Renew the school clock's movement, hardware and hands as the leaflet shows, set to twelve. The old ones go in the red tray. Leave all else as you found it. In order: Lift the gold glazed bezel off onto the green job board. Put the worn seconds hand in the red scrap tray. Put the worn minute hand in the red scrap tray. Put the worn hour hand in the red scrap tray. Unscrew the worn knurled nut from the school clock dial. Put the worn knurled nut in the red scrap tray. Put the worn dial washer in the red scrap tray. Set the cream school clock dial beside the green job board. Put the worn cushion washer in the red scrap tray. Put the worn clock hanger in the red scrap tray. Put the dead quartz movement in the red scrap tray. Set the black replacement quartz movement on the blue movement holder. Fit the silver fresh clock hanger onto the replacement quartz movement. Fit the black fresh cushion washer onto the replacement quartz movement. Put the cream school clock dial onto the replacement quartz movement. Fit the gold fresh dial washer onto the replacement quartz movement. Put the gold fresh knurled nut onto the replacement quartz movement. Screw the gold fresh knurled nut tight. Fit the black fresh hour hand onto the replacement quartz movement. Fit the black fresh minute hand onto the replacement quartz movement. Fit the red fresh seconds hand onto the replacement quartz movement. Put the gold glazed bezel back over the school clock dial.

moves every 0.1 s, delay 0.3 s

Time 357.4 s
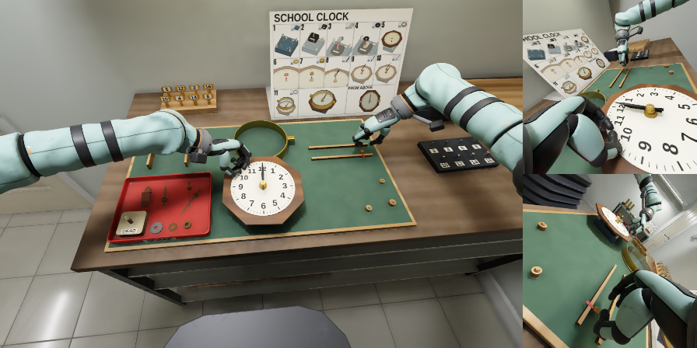C555 R574619360499600500400499490010t515523590i515555592m505536562e604562294 L490613332539587469437501423000t515469590i516453592m505463562e399560286 E495546

R499507499
R499503498
hold
hold
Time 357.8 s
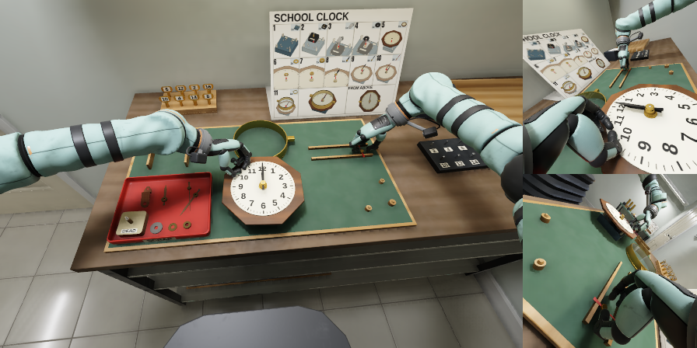C555 R574624360499600500401499489010t515523590i515555592m505536562e603565295 L490613332539587469437501423000t514469590i516452592m505463562e399560286 E495546

Rt500502500i500497500 Lt500501500
Rt500505500i501495500
R499499499
Ri501495500
Ri500495500
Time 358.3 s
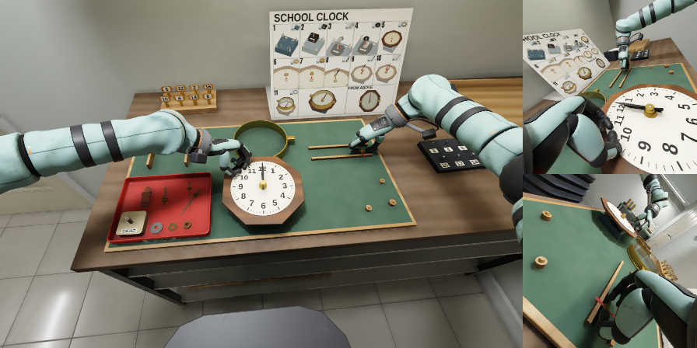C555 R574625360499600500401499490009t515524590i515554592m505536562e603566295 L490613332539587469437501423000t515469590i516452592m505463562e399560286 E495546

Rt500501500i500495500 Lt500500501
Rt500501500i500495500
Rt500503500i500499500 Li499500500
Rt500500499i500498498
